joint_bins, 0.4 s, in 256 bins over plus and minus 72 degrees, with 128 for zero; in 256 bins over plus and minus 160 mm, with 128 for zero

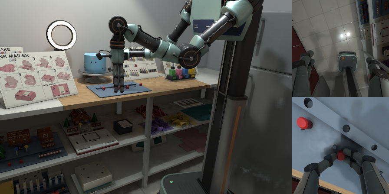R joints 20 21 65 18 -88 118, 506 -419 28, -2 -3 -100, -59 -81 4, 13, tips 0 -16 146, 12 15 147, -12 13 148. L joints 38 -6 78 -5 -116 91, 589 196 220, 0 0 -100, 0 -100 0, 126, tips 0 75 145, 12 -74 147, -12 -74 147. Torso joints 891. Base. Camera 691 1069 466, -24 -92 -32, -97 24 6

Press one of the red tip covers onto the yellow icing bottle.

126 136 141 135 117 130 0 128 138 124 128 120 125 128 121 125 128 128 128 128 128 128 255 128 128 128 128 128 128 128 128 128 128 128 128 128
